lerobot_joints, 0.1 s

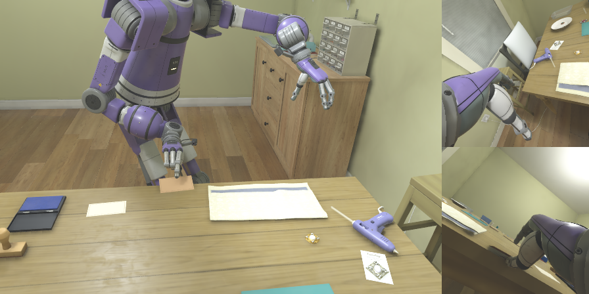R joints -8 14 -24 107 -94 -73 108, 315 -272 30, 54 -54 -64, 45 -46 76, 20, tips 15 22 124, 15 72 125, 6 44 74, -10 40 66. L joints 102 43 -81 109 48 -78 68, 553 119 234, 0 0 -100, -100 0 0, 96, tips 15 12 123, 21 -106 124, 4 -106 125, -13 -107 122. Torso joints 449. Camera 949 -899 612, -53 71 -47, 79 61 3
{"right_j1.pos": -8.3, "right_j2.pos": 13.7, "right_j3.pos": -24.1, "right_j4.pos": 107.0, "right_j5.pos": -94.2, "right_j6.pos": -73.2, "right_j7.pos": 107.7, "right_grip.pos": 21, "right_thumb_x.pos": 15.0, "right_thumb_y.pos": 22.4, "right_thumb_z.pos": 124.5, "right_index_x.pos": 15.0, "right_index_y.pos": 71.8, "right_index_z.pos": 125.4, "right_middle_x.pos": 6.3, "right_middle_y.pos": 43.5, "right_middle_z.pos": 74.4, "right_ring_x.pos": -10.0, "right_ring_y.pos": 40.3, "right_ring_z.pos": 65.8, "left_j1.pos": 101.7, "left_j2.pos": 42.7, "left_j3.pos": -81.1, "left_j4.pos": 109.1, "left_j5.pos": 47.8, "left_j6.pos": -78.4, "left_j7.pos": 68.0, "left_grip.pos": 100, "left_thumb_x.pos": 15.1, "left_thumb_y.pos": 12.0, "left_thumb_z.pos": 123.1, "left_index_x.pos": 21.1, "left_index_y.pos": -105.7, "left_index_z.pos": 124.2, "left_middle_x.pos": 4.0, "left_middle_y.pos": -106.2, "left_middle_z.pos": 125.3, "left_ring_x.pos": -12.5, "left_ring_y.pos": -106.9, "left_ring_z.pos": 121.6, "t1.pos": 449.3}

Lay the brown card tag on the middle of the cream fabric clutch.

{"right_j1.pos": -8.3, "right_j2.pos": 13.7, "right_j3.pos": -24.1, "right_j4.pos": 106.9, "right_j5.pos": -94.2, "right_j6.pos": -73.2, "right_j7.pos": 107.7, "right_grip.pos": 14, "right_thumb_x.pos": 15.0, "right_thumb_y.pos": 27.5, "right_thumb_z.pos": 124.4, "right_index_x.pos": 15.0, "right_index_y.pos": 67.6, "right_index_z.pos": 125.3, "right_middle_x.pos": 6.2, "right_middle_y.pos": 43.6, "right_middle_z.pos": 74.5, "right_ring_x.pos": -9.9, "right_ring_y.pos": 40.3, "right_ring_z.pos": 65.9, "left_j1.pos": 101.7, "left_j2.pos": 42.7, "left_j3.pos": -81.1, "left_j4.pos": 109.1, "left_j5.pos": 47.7, "left_j6.pos": -78.4, "left_j7.pos": 68.0, "left_grip.pos": 100, "left_thumb_x.pos": 15.1, "left_thumb_y.pos": 12.0, "left_thumb_z.pos": 123.1, "left_index_x.pos": 21.1, "left_index_y.pos": -105.7, "left_index_z.pos": 124.2, "left_middle_x.pos": 4.0, "left_middle_y.pos": -106.2, "left_middle_z.pos": 125.3, "left_ring_x.pos": -12.5, "left_ring_y.pos": -106.9, "left_ring_z.pos": 121.6, "t1.pos": 449.3}
